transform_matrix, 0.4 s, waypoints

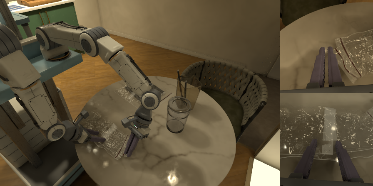R 658 50 766, 13 60 -79, 98 -20 0, 42. L 833 44 805, -10 -49 -87, -98 20 0, 6. Camera 1072 -223 1411, -43 63 -64, 83 56 0
right matrix: 0.158 0.979 0.130 0.658 0.770 -0.204 0.605 0.050 0.618 0.005 -0.786 0.766; gripper: 0.042
left matrix: -0.176 -0.979 -0.101 0.833 -0.848 0.203 -0.489 0.044 0.499 0.000 -0.866 0.805; gripper: 0.006

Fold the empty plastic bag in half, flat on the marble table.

right matrix: 0.156 0.980 0.122 0.658 0.774 -0.198 0.601 0.050 0.613 0.001 -0.790 0.764
left matrix: -0.172 -0.979 -0.105 0.831 -0.841 0.202 -0.502 0.045 0.513 0.002 -0.859 0.791; gripper: 0.008
